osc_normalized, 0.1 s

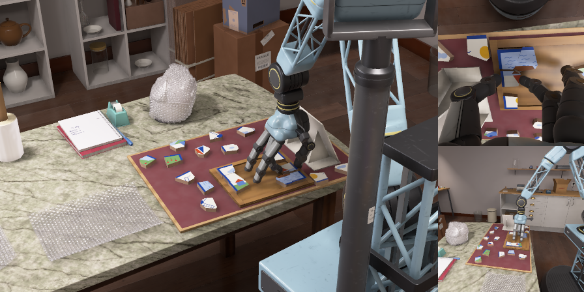R 536 -155 804, -1 -3 -100, 25 97 -3, 35, tips 0 -31 176, 30 105 171, 0 27 178, -30 106 170. Base. Camera -690 913 1878, 70 -48 -53, -57 -82 -2

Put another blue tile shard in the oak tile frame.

[-0.004, -0.003, -0.002, 0.000, 0.000, 0.000, 0.73, 0.000, 0.000, 0.000, 0.000, 0.000, 0.000, 0.000, 0.000, 0.000, 0.000, 0.000, 0.000, 0.000, 0.000, 0.000]
